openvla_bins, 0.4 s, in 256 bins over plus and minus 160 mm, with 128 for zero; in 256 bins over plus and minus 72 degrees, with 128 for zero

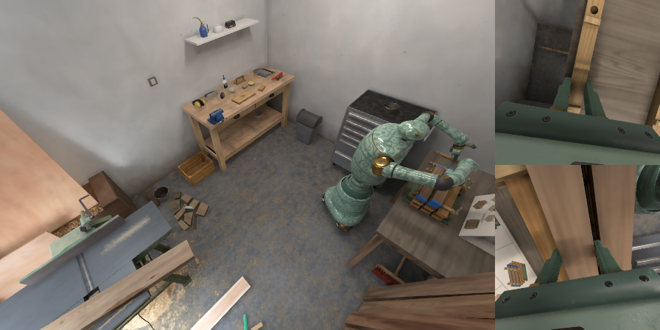R 1392 142 1400, 8 65 75, -68 -51 52, 55. L 1784 -48 1709, 33 80 51, -73 55 -41, 23. Base. Camera 2236, -8 -65 -75

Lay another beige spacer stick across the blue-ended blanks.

132 129 121 128 128 128 102 128 128 128 128 128 128 0 128 128 128
